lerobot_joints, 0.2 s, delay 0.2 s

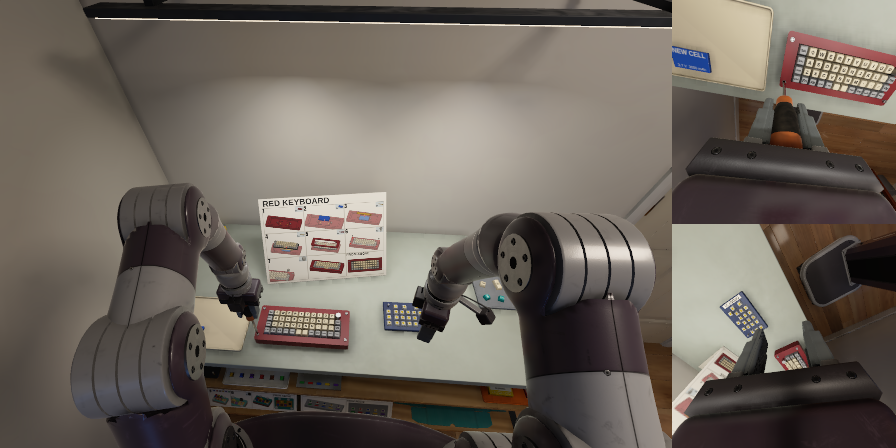R joints -1 -2 50 103 0 30 -70, 357 -183 1111, -1 0 -100, -94 33 1, 50. L joints 12 26 38 96 -1 21 169, 407 261 1033, -1 0 -100, 0 -100 0, 30. Torso joints 892. Base. Head 4 45. Camera 22 5 1769, 70 4 -71, 6 -100 0
{"right_j1.pos": -1.1, "right_j2.pos": -2.1, "right_j3.pos": 49.9, "right_j4.pos": 102.9, "right_j5.pos": 0.2, "right_j6.pos": 29.6, "right_j7.pos": -69.8, "right_grip.pos": 54, "left_j1.pos": 11.6, "left_j2.pos": 25.5, "left_j3.pos": 38.3, "left_j4.pos": 95.5, "left_j5.pos": -0.8, "left_j6.pos": 20.9, "left_j7.pos": 169.0, "left_grip.pos": 32, "t1.pos": 891.5, "forward.pos": 0.0, "left.pos": 0.0, "turn_left.pos": 0.0, "pan.pos": 3.5, "tilt.pos": 45.5}

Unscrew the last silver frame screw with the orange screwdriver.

{"right_j1.pos": -1.1, "right_j2.pos": -2.2, "right_j3.pos": 49.9, "right_j4.pos": 103.1, "right_j5.pos": 0.2, "right_j6.pos": 29.6, "right_j7.pos": -69.8, "right_grip.pos": 54, "left_j1.pos": 11.7, "left_j2.pos": 24.1, "left_j3.pos": 38.1, "left_j4.pos": 96.6, "left_j5.pos": -0.3, "left_j6.pos": 21.1, "left_j7.pos": 144.5, "left_grip.pos": 0, "t1.pos": 891.4, "forward.pos": -0.1, "left.pos": 0.0, "turn_left.pos": 0.0, "pan.pos": 3.5, "tilt.pos": 45.5}
